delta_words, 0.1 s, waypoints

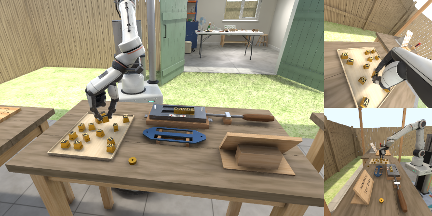R -238 377 641, -5 100 -3, -88 -6 -47, 4, tips 22 48 176, 23 85 178, 9 62 96, -14 57 86, -30 57 77. Base. Camera 1294, 0 47 88, 100 1 0

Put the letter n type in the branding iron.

R right 40 up 30 away 10 tipaway 1 ccw 7 tipright 1 close 4t501512497i501490496m500500497r500501497l500501498 B500499500
